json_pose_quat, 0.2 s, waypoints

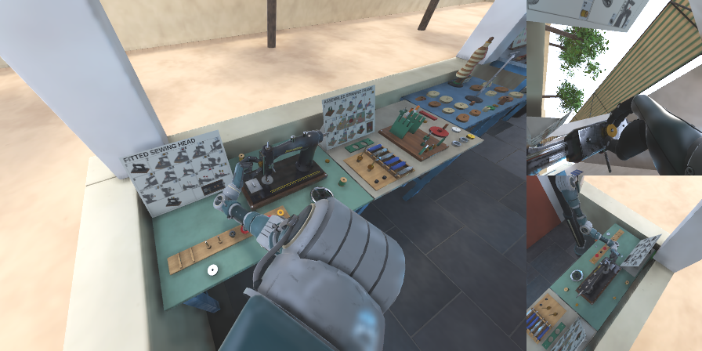R 428 -529 186, -50 -87 0, 61 -35 71, 22, tips 14 27 123, 24 62 126, 7 65 126, -10 43 56, -22 41 51. Base. Head -57 50. Camera 95 -69 797, 35 -53 -77, -84 -55 0
{"arm": {"position": [0.428, -0.529, 0.186], "rotation": [0.560, 0.702, 0.094, -0.429], "gripper": 0.022, "thumb": [0.014, 0.027, 0.123], "index": [0.024, 0.062, 0.126], "middle": [0.007, 0.065, 0.126], "ring": [-0.010, 0.043, 0.056], "little": [-0.022, 0.041, 0.051]}, "base": [0.000, 0.000, 0.000], "head": [-0.990, 0.875]}

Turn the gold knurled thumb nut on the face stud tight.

{"arm": {"position": [0.427, -0.529, 0.185], "rotation": [0.457, 0.665, 0.238, -0.541], "gripper": 0.026, "thumb": [0.013, 0.023, 0.123], "index": [0.024, 0.065, 0.125], "middle": [0.007, 0.068, 0.126], "little": [-0.021, 0.041, 0.051]}}
